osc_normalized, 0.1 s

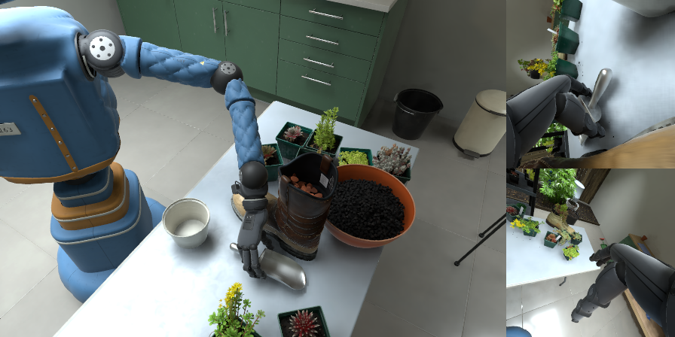R 431 31 492, 0 0 -100, 100 0 0, 96, tips 17 -13 122, 29 106 123, 6 107 125, -18 107 121. L 573 554 24, 35 37 -86, -73 69 0, 70, tips 17 -9 126, 28 -93 127, 6 -97 125, -17 -98 121. Camera 989 428 823, -67 16 -73, 25 97 -1

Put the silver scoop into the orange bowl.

[0.000, 0.000, 0.000, 0.000, 0.000, 0.000, -1.00, 0.000, 0.000, 0.000, 0.000, 0.000, 0.000, 0.000, 0.000, 0.000, 0.000, 0.000, 0.000, 0.000, 0.000, 0.000, 0.000, 0.000, 0.000, -0.95, -0.001, -0.017, 0.000, 0.000, 0.014, -0.001, 0.000, 0.000, 0.000, 0.000, 0.000, 0.000]
